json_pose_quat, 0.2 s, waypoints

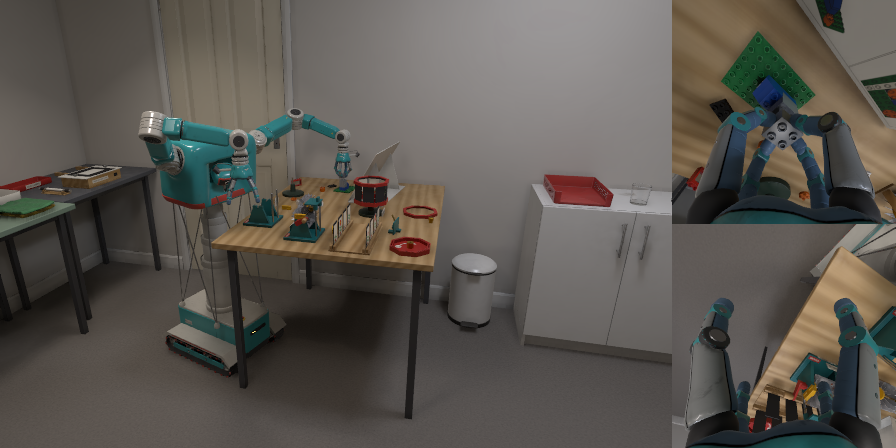R 475 -278 224, -1 0 -100, 0 100 0, 126, tips 0 -73 123, 72 0 123, 0 72 123, -72 0 123. L 350 653 96, 0 1 -100, 99 14 0, 25, tips 0 18 122, 20 0 122, 0 -21 122, -18 0 122. Base. Camera 1645 -1484 714, -50 80 -34, 85 53 0
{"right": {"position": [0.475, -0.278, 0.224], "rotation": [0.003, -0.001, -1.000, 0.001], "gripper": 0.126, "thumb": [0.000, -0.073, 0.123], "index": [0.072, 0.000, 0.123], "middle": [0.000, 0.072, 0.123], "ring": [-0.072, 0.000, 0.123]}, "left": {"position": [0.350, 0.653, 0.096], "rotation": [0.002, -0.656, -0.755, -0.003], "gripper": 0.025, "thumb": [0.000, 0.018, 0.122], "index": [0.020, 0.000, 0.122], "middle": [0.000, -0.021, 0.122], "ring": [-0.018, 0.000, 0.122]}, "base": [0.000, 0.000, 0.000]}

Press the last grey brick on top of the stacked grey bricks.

{"right": {"rotation": [0.001, 0.000, -1.000, 0.000]}, "left": {"position": [0.351, 0.653, 0.093], "gripper": 0.011, "thumb": [0.000, -0.004, 0.108], "index": [-0.012, -0.001, 0.100], "middle": [0.000, 0.012, 0.101], "ring": [0.014, -0.001, 0.100]}, "base": [0.000, 0.000, -0.001]}
